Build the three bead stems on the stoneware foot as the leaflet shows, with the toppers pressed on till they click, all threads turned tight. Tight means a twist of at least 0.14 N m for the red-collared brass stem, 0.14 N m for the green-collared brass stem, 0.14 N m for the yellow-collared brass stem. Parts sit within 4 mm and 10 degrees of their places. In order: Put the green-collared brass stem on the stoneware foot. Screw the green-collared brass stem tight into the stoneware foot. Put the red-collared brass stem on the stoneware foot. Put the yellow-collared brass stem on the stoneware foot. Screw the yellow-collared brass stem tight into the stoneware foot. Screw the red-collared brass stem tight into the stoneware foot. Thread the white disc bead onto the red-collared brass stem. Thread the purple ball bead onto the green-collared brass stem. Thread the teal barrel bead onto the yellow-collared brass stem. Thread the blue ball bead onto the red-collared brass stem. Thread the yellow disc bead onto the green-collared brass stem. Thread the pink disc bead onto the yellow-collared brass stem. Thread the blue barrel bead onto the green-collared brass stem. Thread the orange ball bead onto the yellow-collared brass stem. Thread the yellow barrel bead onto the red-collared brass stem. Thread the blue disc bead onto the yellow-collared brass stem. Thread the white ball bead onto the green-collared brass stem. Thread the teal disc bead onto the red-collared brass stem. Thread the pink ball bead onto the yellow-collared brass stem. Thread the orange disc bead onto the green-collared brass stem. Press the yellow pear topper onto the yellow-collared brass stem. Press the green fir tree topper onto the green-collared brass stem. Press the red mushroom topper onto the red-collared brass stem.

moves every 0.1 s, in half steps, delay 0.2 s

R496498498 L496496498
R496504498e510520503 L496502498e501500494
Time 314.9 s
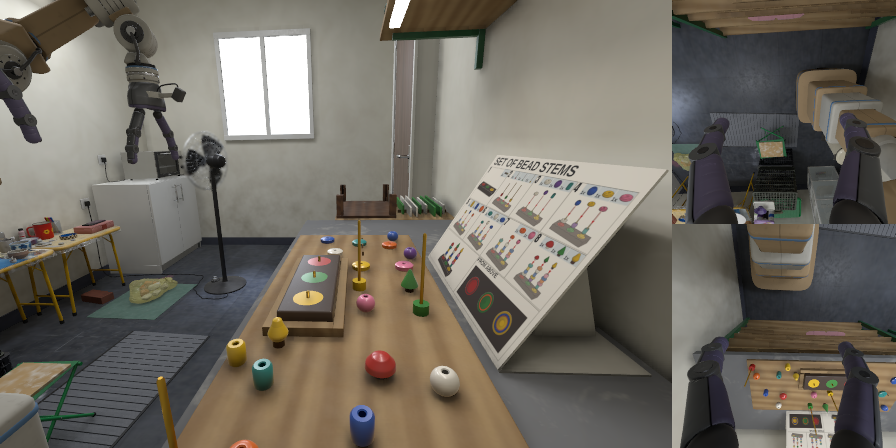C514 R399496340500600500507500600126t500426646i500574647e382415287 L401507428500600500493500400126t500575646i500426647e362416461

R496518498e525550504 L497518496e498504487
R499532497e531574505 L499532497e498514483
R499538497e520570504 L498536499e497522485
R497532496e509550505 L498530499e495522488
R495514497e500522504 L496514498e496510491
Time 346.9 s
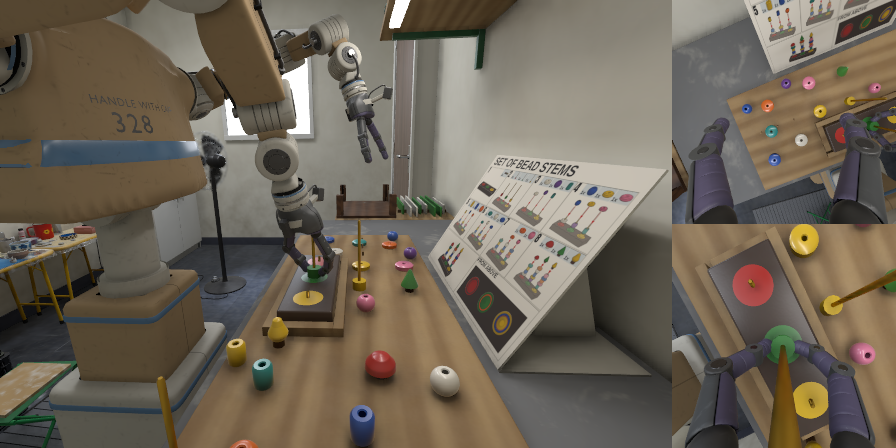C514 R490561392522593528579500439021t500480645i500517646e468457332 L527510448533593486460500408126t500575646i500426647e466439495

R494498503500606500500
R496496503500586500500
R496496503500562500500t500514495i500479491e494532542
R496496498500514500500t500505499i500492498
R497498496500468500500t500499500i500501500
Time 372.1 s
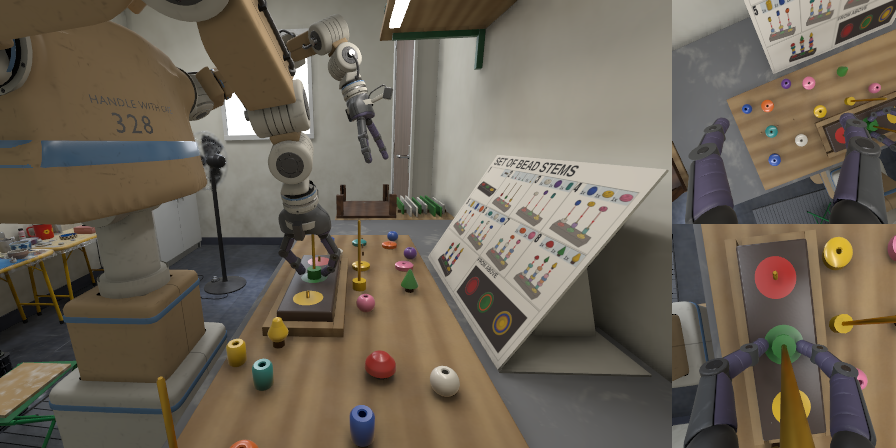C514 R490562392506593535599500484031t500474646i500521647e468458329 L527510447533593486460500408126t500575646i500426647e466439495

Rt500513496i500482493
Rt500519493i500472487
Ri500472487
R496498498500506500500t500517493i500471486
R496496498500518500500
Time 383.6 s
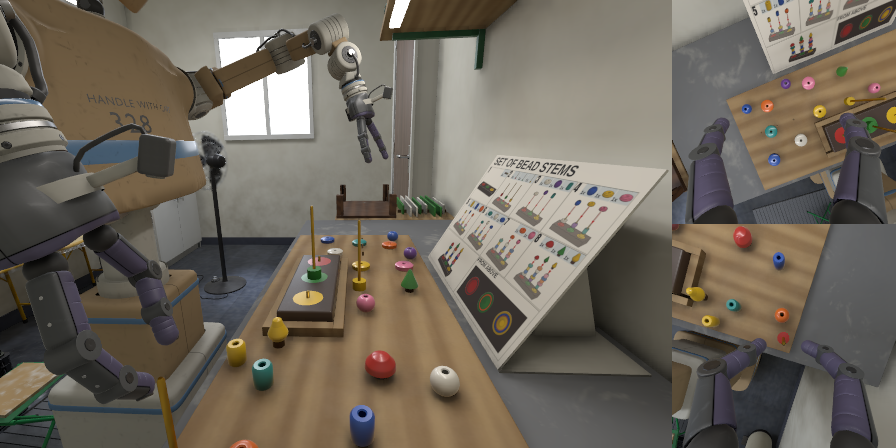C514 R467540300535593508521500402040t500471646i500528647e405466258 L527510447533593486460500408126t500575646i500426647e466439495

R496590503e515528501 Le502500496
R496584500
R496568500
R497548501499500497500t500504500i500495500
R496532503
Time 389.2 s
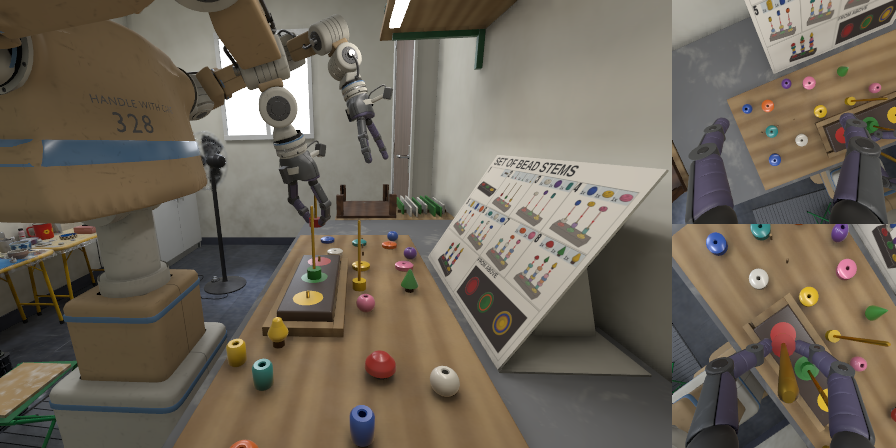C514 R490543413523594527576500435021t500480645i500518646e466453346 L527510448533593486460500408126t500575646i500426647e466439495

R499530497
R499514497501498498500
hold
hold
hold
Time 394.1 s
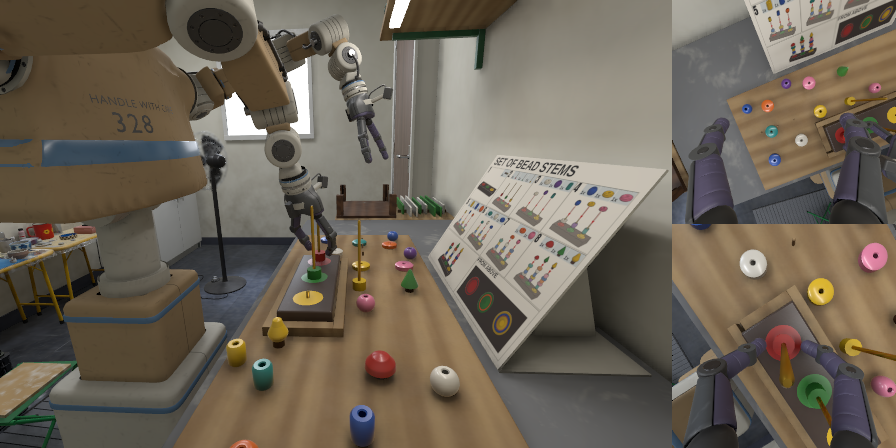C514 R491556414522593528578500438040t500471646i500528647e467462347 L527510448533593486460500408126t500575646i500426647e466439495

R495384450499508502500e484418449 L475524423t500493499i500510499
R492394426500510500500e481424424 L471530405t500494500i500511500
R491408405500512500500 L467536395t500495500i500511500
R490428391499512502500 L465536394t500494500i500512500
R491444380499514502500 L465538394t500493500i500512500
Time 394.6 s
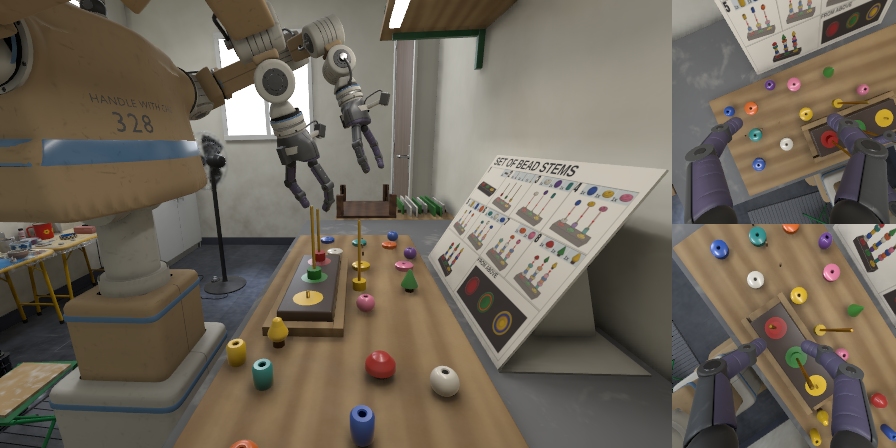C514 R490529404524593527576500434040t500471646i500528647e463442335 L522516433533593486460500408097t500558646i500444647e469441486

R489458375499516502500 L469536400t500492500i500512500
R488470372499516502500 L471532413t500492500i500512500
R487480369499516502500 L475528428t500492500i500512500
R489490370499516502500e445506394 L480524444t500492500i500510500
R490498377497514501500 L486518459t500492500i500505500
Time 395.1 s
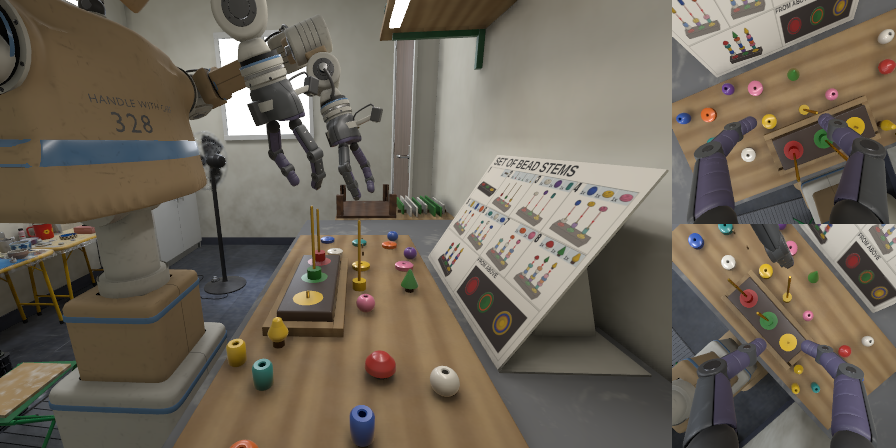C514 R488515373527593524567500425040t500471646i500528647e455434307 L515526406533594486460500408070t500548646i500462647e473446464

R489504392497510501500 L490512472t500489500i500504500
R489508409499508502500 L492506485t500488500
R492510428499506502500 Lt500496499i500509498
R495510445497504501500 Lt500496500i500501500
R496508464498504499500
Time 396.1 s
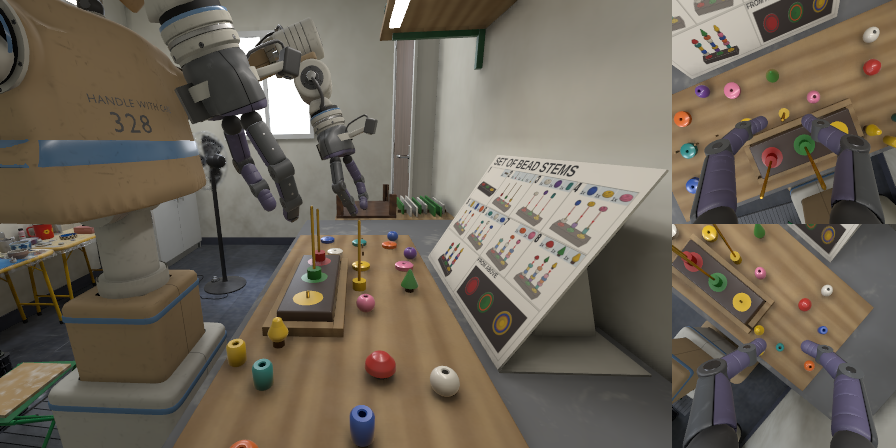C514 R486517333530593521556500417040t500471646i500528647e435442276 L511531395533593486460500408040t500529646i500473647e473449454

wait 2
R497496505 L497498505
R498496508
hold
L498496504
hold
L498498504
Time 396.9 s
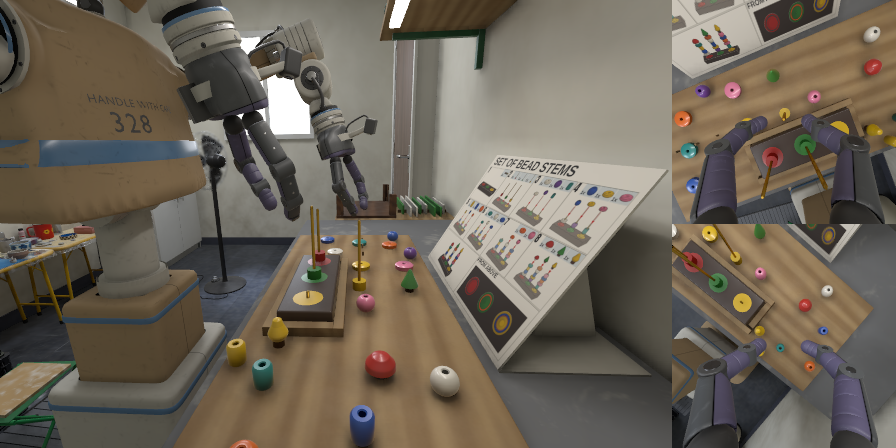C514 R486517334530593520556500417040t500471646i500528647e436442276 L512530396533593486460500408040t500529646i500473647e473449455

L496518503
L496544503
L498576504
L498604504
L498614504
L496608503
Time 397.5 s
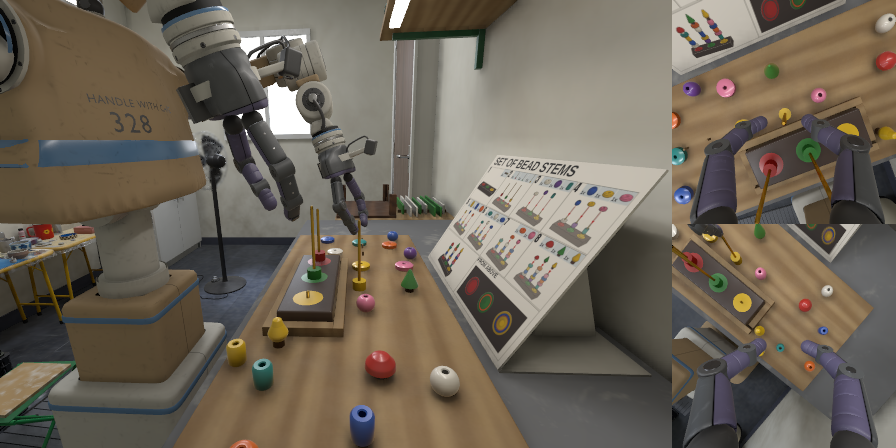C514 R486517334530593520556500417040t500471646i500528647e436442276 L512543396532594486460500408040t500529646i500473647e474455454

L496590503
L496566503t500496500i500504500
L497540501t500494500i500505500
L499522502i500505500
L499512502t500495500i500505500
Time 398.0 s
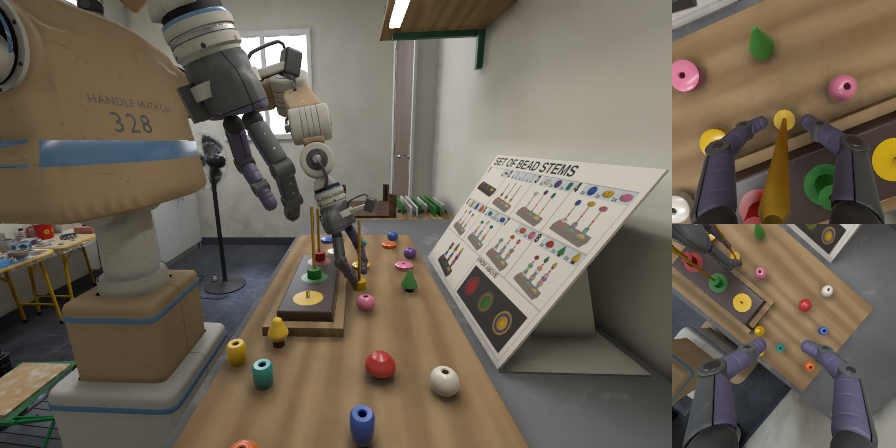C514 R486517334530593520556500417040t500471646i500528647e436442276 L511567396533594486460500408034t500525646i500475647e475473451

Lt500495500i500505500
L496500503t500495500i500505500
Lt500498499i500503499
Lt500491497i500514495
L498498504t500484493i500525489
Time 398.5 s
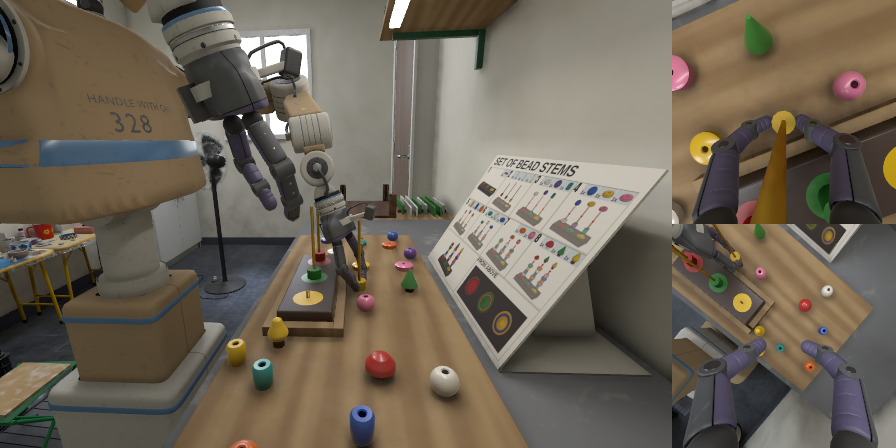C514 R486517334530593520556500417040t500471646i500528647e436442276 L512569396533593486460500408024t500520647i500479647e475475450

Lt500480492i500529487
Lt500481492i500527487
L497494501t500481492i500528487
L497488501
L496478503
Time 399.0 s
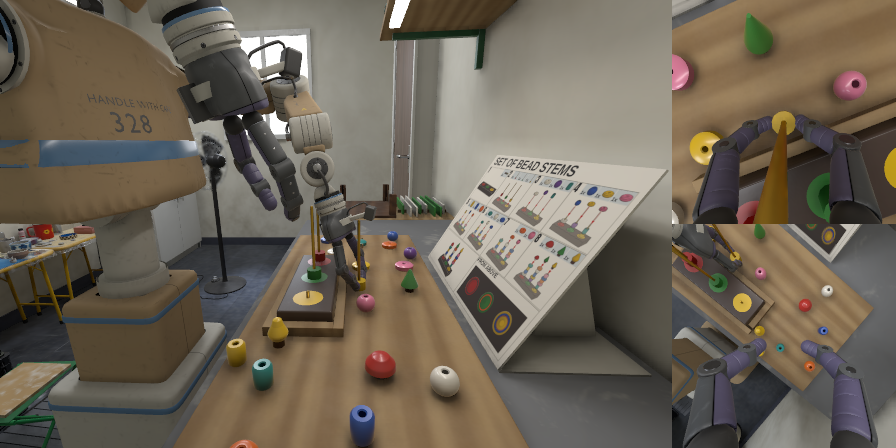C514 R486517334530593520556500417040t500471646i500528647e436442276 L512569396533593486460500408021t500519646i500481646e475475451

L498472504
L499456502
L497438501
L491414495500510500500
L483396489500522500500
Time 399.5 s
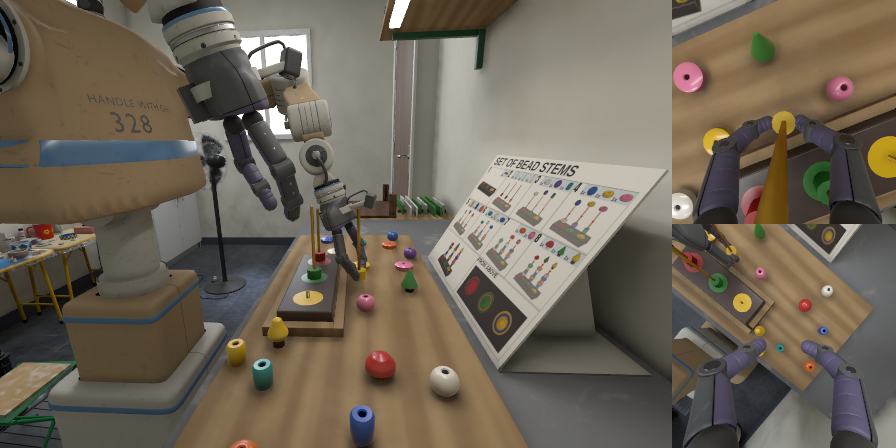C514 R486517334530593520556500417040t500471646i500528647e436442276 L512562396533593486460500408021t500519646i500481646e475471452

L469396473500534500500
L451412456500542500500
L437452440502546501500
L427490428502550501500
L433526433499548502500
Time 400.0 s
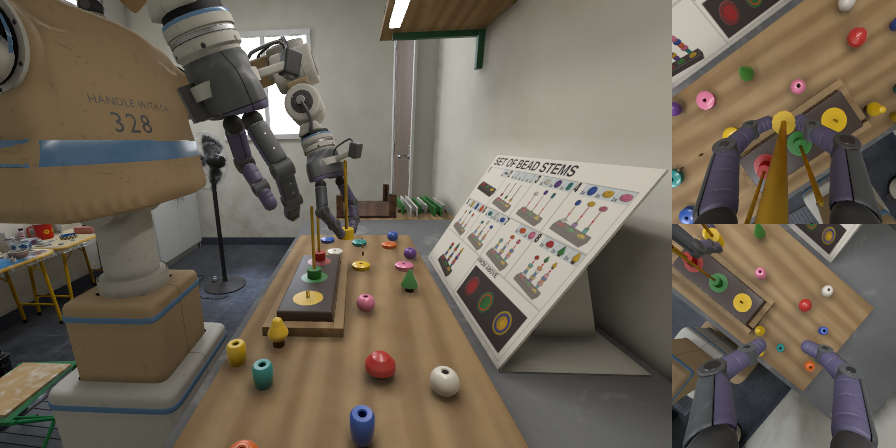C514 R486517334530593520556500417040t500471646i500528647e436442276 L504539388529593478438500422021t500519646i500481646e474455454

L441548444499544502500
L460556463500534500500
L472556476498524499500
L485544490497514501500
L492530498498508499500
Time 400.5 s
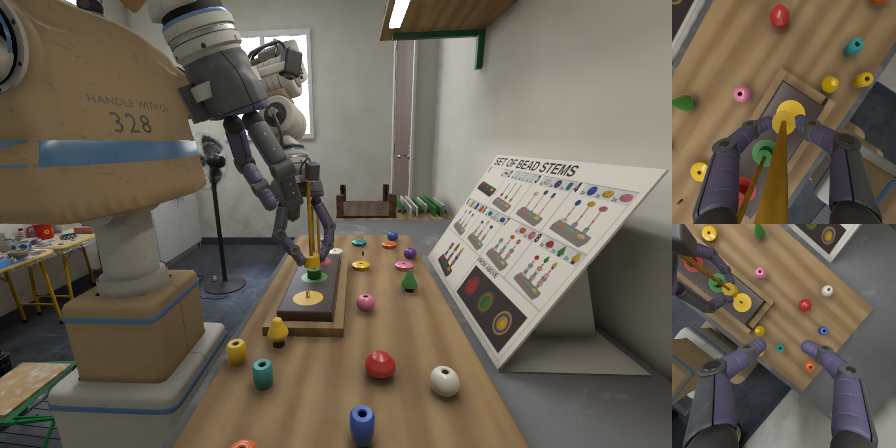C514 R486517334530593520556500417040t500471646i500528647e436442276 L490549373518594470413501450021t500519646i500481646e472459444

L497514501
hold
hold
hold
hold
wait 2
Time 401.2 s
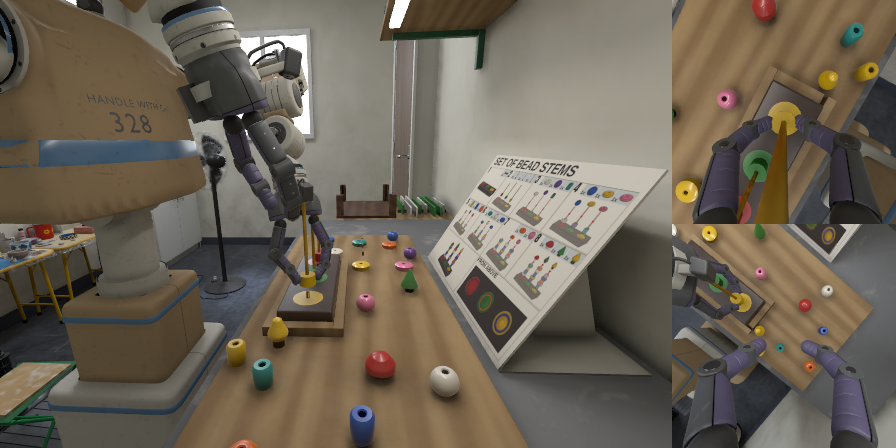C514 R486517334530593520556500417040t500471646i500528647e436442276 L488555372517593468411500455021t500519646i500481646e472464443

L498502504
L498508504
L497510501
L497510501
L496510503
L498510504
L498510504
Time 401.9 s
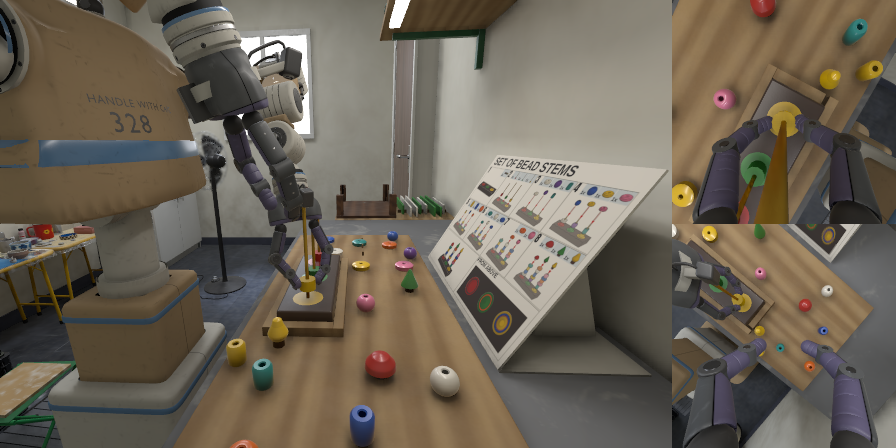C514 R486517334530593520556500417040t500471646i500528647e436442276 L488557372516593468411500455021t500519646i500481646e472466443

L499506502
L499502502
hold
hold
L498496504
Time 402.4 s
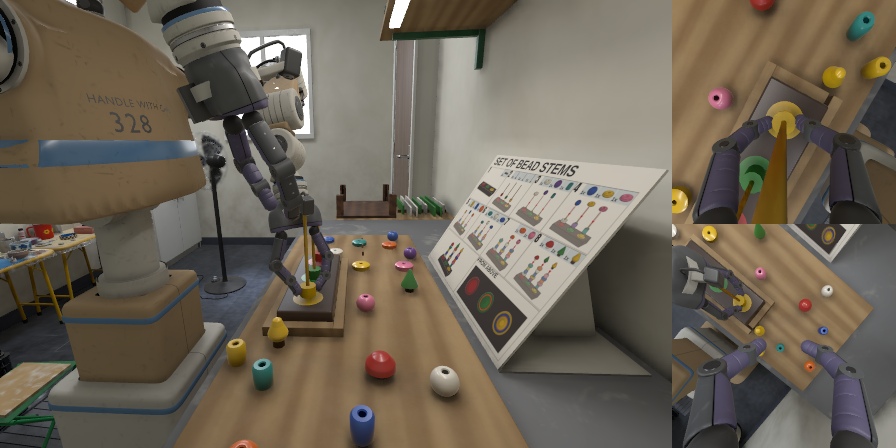C514 R486517334530593520556500417040t500471646i500528647e436442276 L488560372517593468411500455021t500519646i500481646e472467442

Lt500485494i500521491
R497496501 Lt500495499i500508498
Lt500501500i500499500
Lt500503500i500497500
R496498503 L497490501t500504500i500495500
L497472501t500508500i500492500
L496448503
L498418504t500504500i500496500
L498396504499498502500
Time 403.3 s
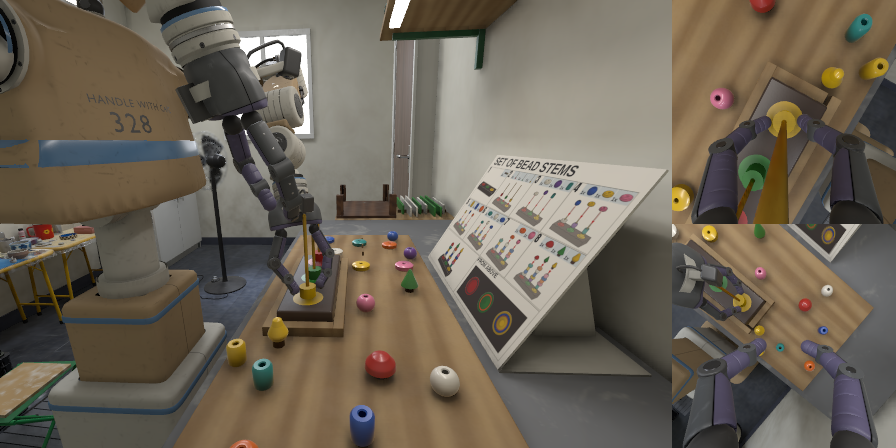C514 R486517334530593520556500417040t500471646i500528647e435442276 L488558372517593468411500455032t500525646i500476647e472466443

L498388508501488503500
R499498506 L497392514502478501500
R499500524498496499500 L498408521500464500500
R501502546498490499500e530488529 L498422530500452500500
R503506567500474500500e537488537 L498440538500446500500
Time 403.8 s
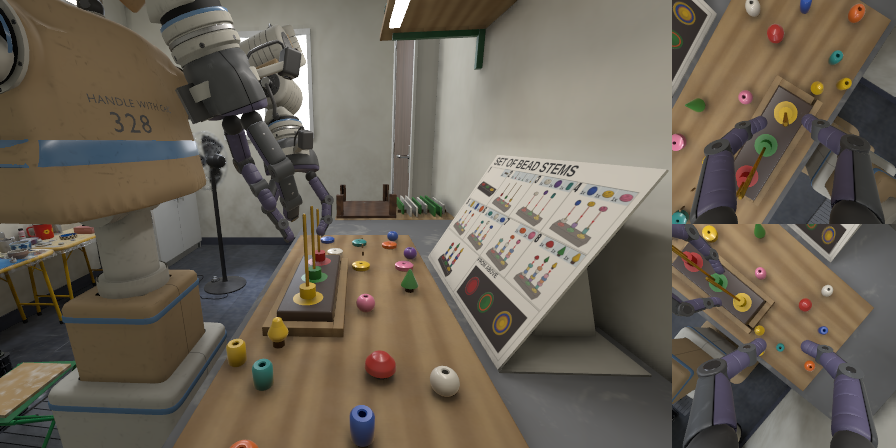C514 R486517334530593520556500417040t500471646i500528647e436442276 L488533373519593469415500448040t500529646i500472647e470450446

R505508577500462500500 L499452540500446500500
R505508584500452500500 L499460545500444500500e479460498
R505506586500448500500 L498468551502444501500e472450497
R504504579500450500500 L498478555502446501500e476458499
R503502572502454501500 L500486556500446500500e480468499
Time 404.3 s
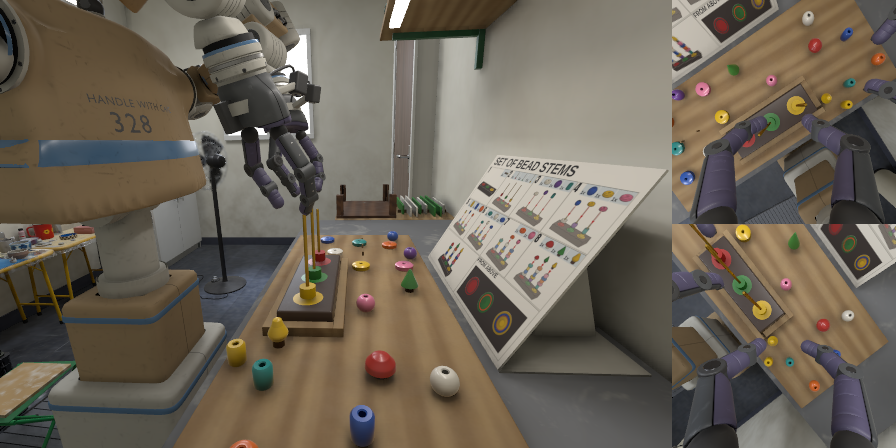C514 R487520353522594527578500438040t500471646i500528647e448439289 L489517384531593482452499412040t500529646i500472647e464435448

R505502568503462499500 L500496556500446500500e485478499
R503506563501472498500 L500504556500446500500e487484495
R499534540 L500514556502446501500e490492493
R498566517500496500500 L501520555500446500500e497502492
R499596502 L501528550500450500500e500506491
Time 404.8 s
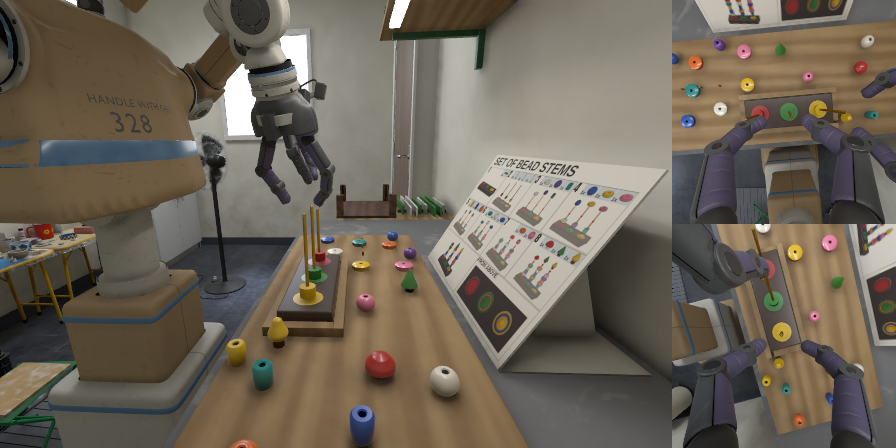C514 R488522371511594533595500468040t500471646i500528647e457441301 L489516399536593499499500400040t500529646i500472647e460429448

R498612499 L502534548500452500500e505510491
R498610499501500498500 L501538546500458500500
R497598501 L498546542500468500500
R497576501e513550509 L499556529502482501500
R497552501e510522516 L498564512
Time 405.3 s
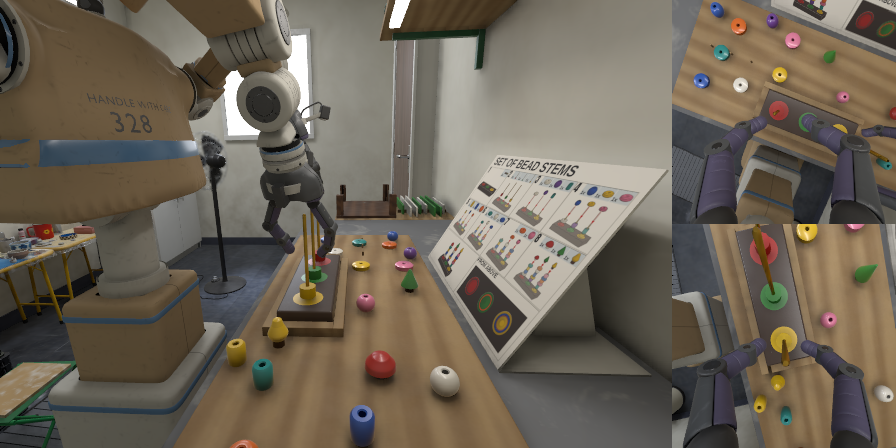C514 R488546371511594534595501469040t500471646i500528647e462455303 L490524411533593513538500407040t500529646i500472647e462431447

R496532500e507508517 L496582503
R498518499t500505500i500495500e504504509 L497594501e527576483
R499508502e503506504 L499588502
Rt500505500i500495500e502500505 L498578504
R497498501t500505500i500495500 L497558501e513556493
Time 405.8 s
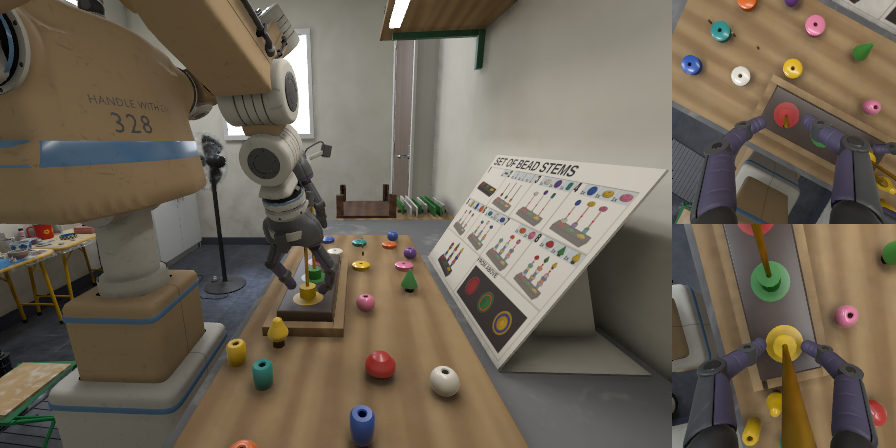C514 R488560371511593534595500469038t500472646i500527647e465461306 L490544414531594517545501411040t500529646i500472647e467445444

Rt500504500i500495500 L496544503e513554500
Rt500505500i500495500 L496526503e510536503
Rt500501500i500498499 L498516504t500494500i500505500
Rt500507498i500488496 L499508502
Rt500514494i500478490 Lt500494500i500505500
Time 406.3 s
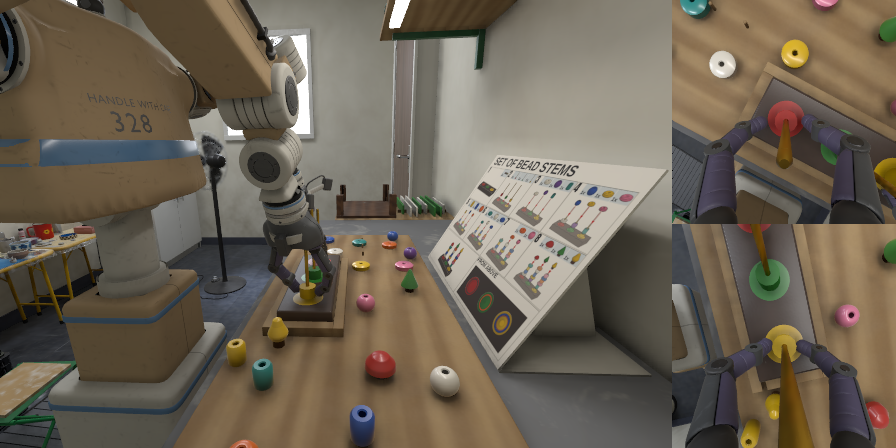C514 R488561371511593534595500469025t500479646i500521647e465461306 L490559414531594517545501411040t500529646i500472647e471458442

Rt500519492i500471487 L497500501t500494500i500505500
Lt500499500i500505500
Rt500519492 Li500505500
Li500505500
Li500505500
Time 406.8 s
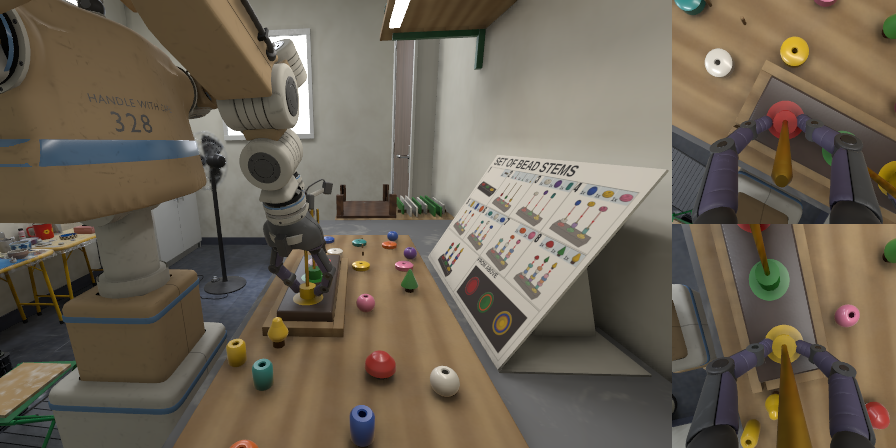C514 R488561371511593534595500469021t500481645i500519646e465461306 L490561414532593516545501411026t500522647i500479647e471460442

Lt500495498i500505498
R496496503500504500500 L499496502498504499500t500487496i500515494
R496496503500522500500i500471487 L498496504498522499500t500480492i500525488
R495496502500546500500 L497496505500546500500t500478491i500529485e514504537
R494496503500576500500 L496496507500574500500
R493496505498598499500 L498498508500598500500
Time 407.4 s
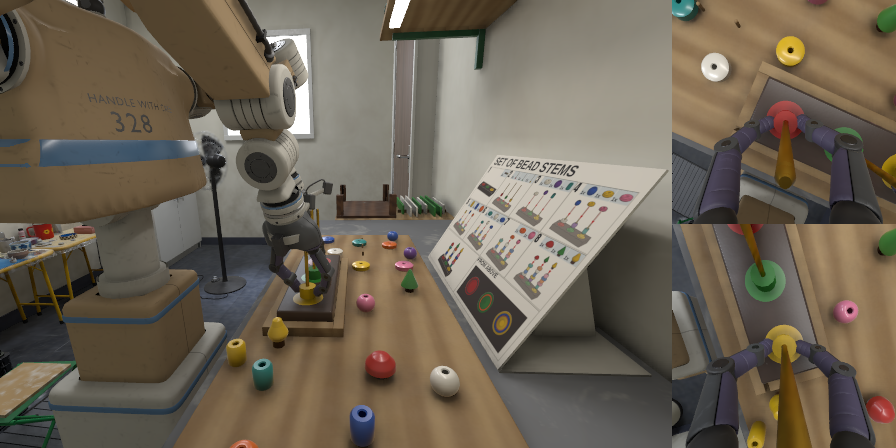C514 R488561371515593533591500459021t500481645i500519646e465461306 L490561414533593512535500406021t500521646i500483646e471459444

R493496505498608499500 L498498508500608500500
R495496506500610500500 L500496509500610500500
R496496507500610500500 L501496507499610502500e510508614
R496496507498612499500 L501496507499614502500
R496496507498612499500e498498612 L502498505499612502500
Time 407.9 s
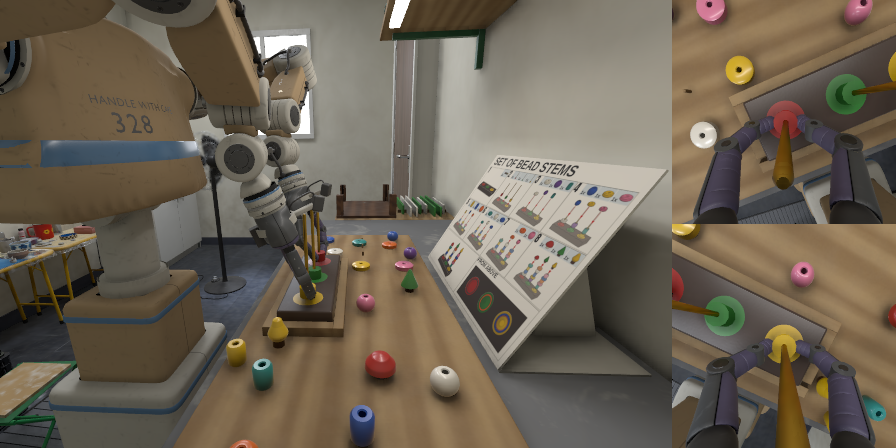C514 R488561372534594509525500403021t500481645i500519646e468463319 L491561415531593482449500414021t500521646i500484646e476457463

R497496505498608499500e490490601 L503498504500608500500
R498496504501592498500e487490581 L501496503498590499500e496486507
R499496502501564498500t500515494i500478491 L499498502497564501500t500484494i500522490e494458461
R497496501500514500500t500505498i500492497 L496496503500514500500t500495498i500508497
R496496498500466500500t500499500i500501500 L495496502502468501500t500501500i500499500e500500500
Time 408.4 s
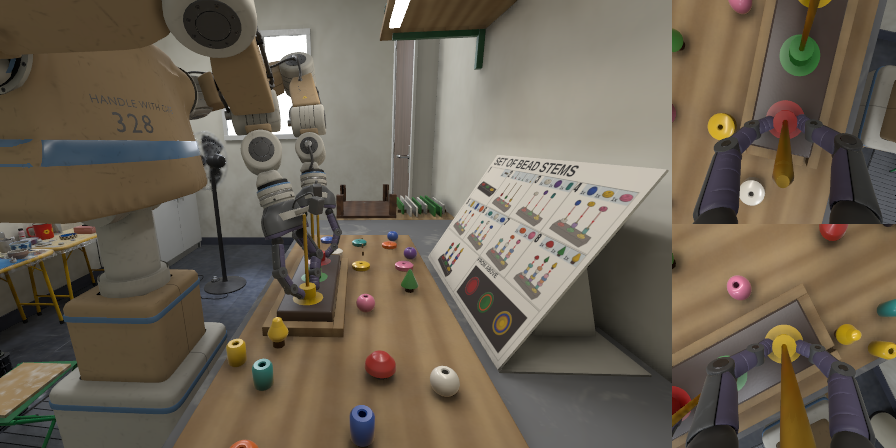C514 R488561372528593478439500420021t500481645i500519646e468463345 L491561415505593464401500486021t500521646i500483646e476457479

R496496495500426500500t500497500i500503500 L492498503502426501500t500504500i500498500e507536526
R496496495500402500500t500495500i500504500 L490498502502400501500t500505500i500496500e510548507
R497498494502392501500t500493500i500506500 L492498498500390500500t500507500i500493500e509540473
R497498492502390501500t500496500i500506499 L495496493500388500500t500503500
R498498490502388501500i500503500e495502380 L494496490501386498500
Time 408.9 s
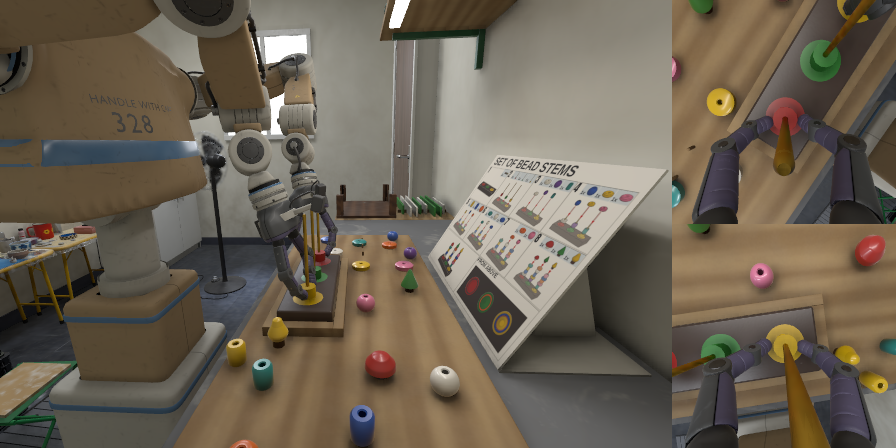C514 R488560372535593494485499401030t500476646i500523647e468459340 L490561415521594471419500441029t500525646i500479646e476457478

R499498493502390501500t500504500i500495500e489516383 L496496491501388498500t500496500i500505500
R501498494502388501500i500496500 L497498492501388498500t500496500i500505500
R505496496502392501500t500504500i500495500 L497498492501390498500t500496500i500505500
R503496499503410499500t500504500i500495500 L497496494503410499500t500496500i500505500
R502496501501438498500t500504500i500495500 L496496498503438499500t500496500i500505500e483506446
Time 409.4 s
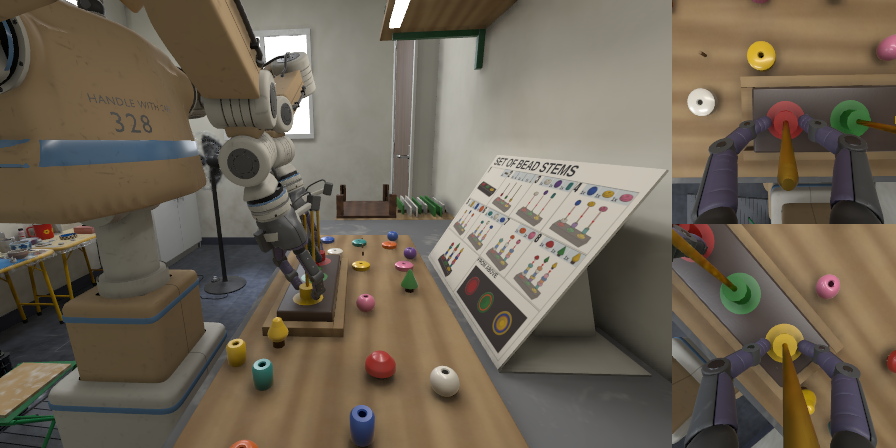C514 R488561371523594526575500434030t500477646i500523647e466459313 L490561414535594501506499400030t500524646i500478647e476462456

R499496502500484500500t500504500i500495500 L496498503500486500500t500496500i500501500
R496498503500534500500t500503499i500494498 L497498505500534500500t500497499i500506498
R494498503500574500500t500511496i500483494 L498498508500572500500t500490496i500517493
R493498505500598500500t500518492i500473487 L498498508500598500500t500482493i500527488
R494498508498606499500t500520491i500472486e518500577 L498498508500608500500t500480491i500529486e515478587
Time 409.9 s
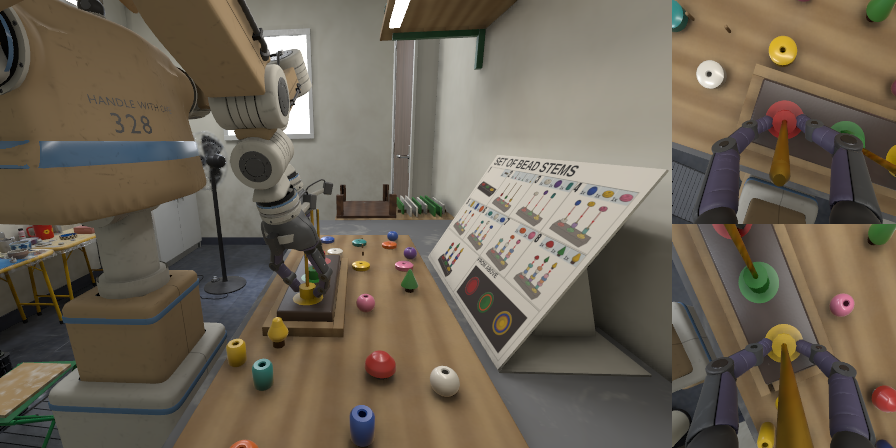C514 R488561371519593530585500447024t500479646i500520647e465459308 L490561414534594508523500403024t500521646i500481647e473463448

R495496509498612499500t500520491i500471486e518498600 L498498508499612502500
R496496507500614500500t500520492e512504606 L499498506499612502500t500480492i500528487
R498496508500612500500 L499496506499610502500
R499496506498612499500 L500496504497612501500
R499496506498608499500 L503498504497610501500
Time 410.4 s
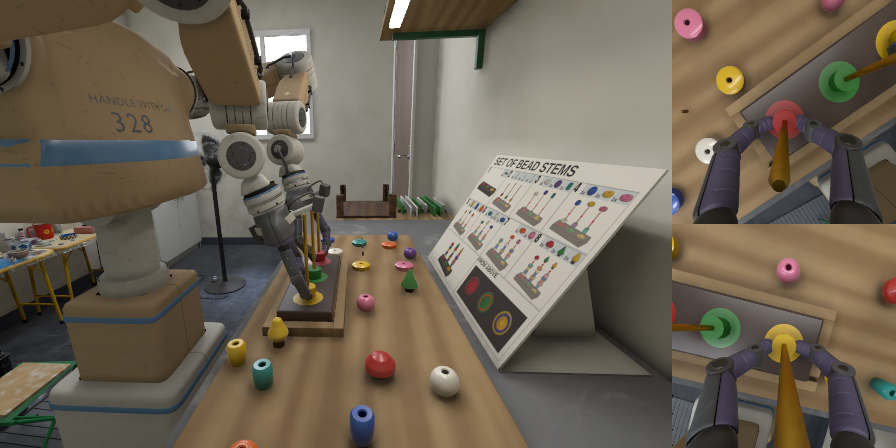C514 R488561372535594502505500400021t500481645i500518646e469460327 L491561414526594477433500426021t500520645i500482646e476458469

R500496504498588499500e490508571 L501498503499588502500e496486507
R499496502499564497500t500515495i500478491 L499498502500564500500t500486495i500522491e494456461
R498496499501514498500t500505499i500492498 L497496501500514500500t500495499i500508498
R497496496500468500500t500499500i500501500e501486485 L493496501502468501500t500501500i500499500e501502498
R496496495500426500500t500497500i500503500 L491498500502426501500t500503500i500497500e507536522
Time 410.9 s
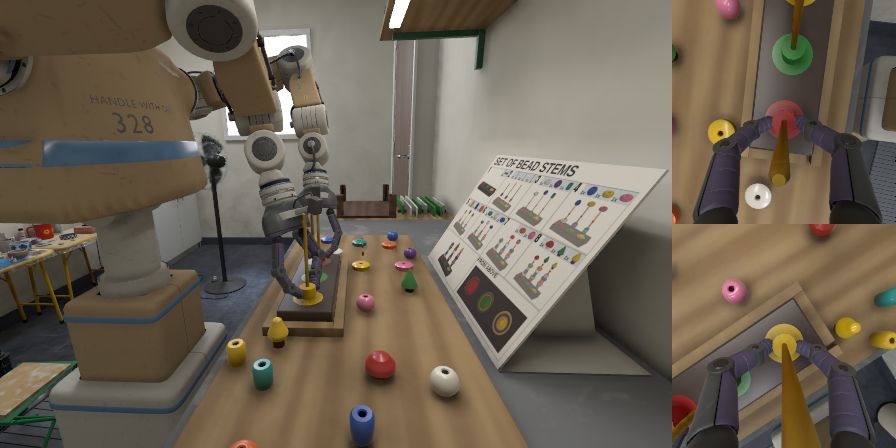C514 R488561372527593476435500424021t500481646i500519646e467463347 L491561415503593464400500492021t500520646i500482646e475454476

R497498494500402500500t500495499i500504499 L491498500500400500500t500505499i500496499e509546509
R497498492500390500500t500493500i500506500 L493498496500388500500t500506500i500494499e509542473
R497498492502390501500t500496500i500505500 L495498493500388500500t500504500i500495500e506520433
R497498492502388501500i500503500e496502383 L496496491501388498500e501512403
R499498493502388501500t500504500i500495500e489516379 L496496491503386499500t500496501i500504501e494516391
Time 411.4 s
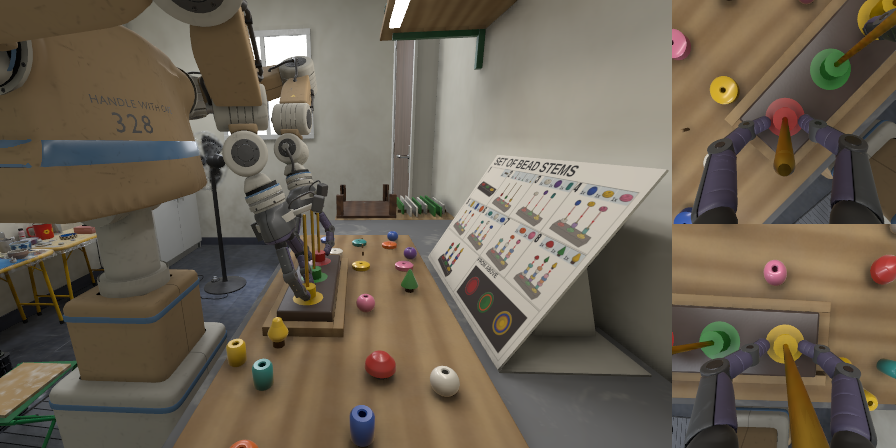C514 R488561372536593501505499400034t500474646i500525646e468458335 L490561415526593475432499426034t500526645i500476646e476459476

R501498494502390501500i500495500 L497496492503388499500i500504500e487518396
R503498495502392501500t500504500i500495500 L498498495501392498500t500496500i500505500
R504496497500408500500t500504500i500495500 L497498496501408498500t500494500i500505500e481514424
R502496501500438500500t500504500i500495500 L496498498501436498500t500494500i500505500
R498496504500486500500t500499500i500495500 L496496503501486498500t500499500i500502500
